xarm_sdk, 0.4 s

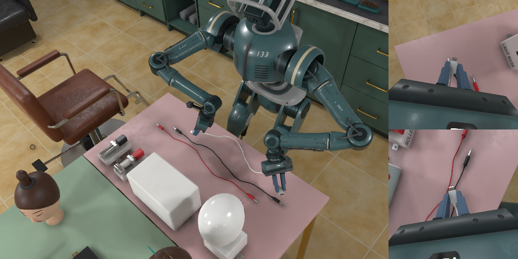R 365 -117 95, 22 -38 -90, -84 -54 1, 17. L 371 352 95, 31 46 -84, 83 -56 0, 17. Base. Camera 1087 741 1372, -42 -51 -75, -69 72 -10
right.set_servo_cartesian([365.1, -117.4, 94.6, 179.1, -26.0, -57.2])
right.set_gripper_position(130)
left.set_servo_cartesian([371.4, 352.2, 95.4, -179.7, -33.3, 55.6])
left.set_gripper_position(130)
base.move(0.0, 0.0, 0.0)

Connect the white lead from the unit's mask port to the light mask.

right.set_servo_cartesian([415.0, -63.6, 96.3, 179.8, -25.9, -39.7])
right.set_gripper_position(0)
left.set_servo_cartesian([424.8, 335.7, 95.4, -180.2, -33.4, 37.7])
left.set_gripper_position(0)
base.move(-0.1, 0.0, 0.0)
